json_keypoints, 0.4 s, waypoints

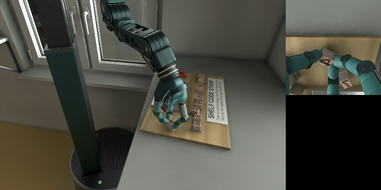R 204 -448 43, 0 0 -100, -48 88 0, 13, tips 0 -30 152, 6 4 152, -6 4 152. Base. Camera 5 -868 463, 22 79 -57, 96 -27 -1
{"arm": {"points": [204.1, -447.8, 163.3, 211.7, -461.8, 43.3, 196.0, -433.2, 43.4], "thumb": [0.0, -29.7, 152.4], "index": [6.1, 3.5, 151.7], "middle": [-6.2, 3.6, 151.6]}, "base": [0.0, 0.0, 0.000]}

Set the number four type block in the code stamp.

{"arm": {"points": [208.2, -438.9, 197.8, 212.9, -446.6, 77.8, 202.4, -429.6, 77.9], "thumb": [0.0, -9.0, 143.3], "index": [-10.3, -6.1, 140.2], "middle": [8.5, -5.2, 141.4]}, "base": [-0.1, 0.0, 0.000]}
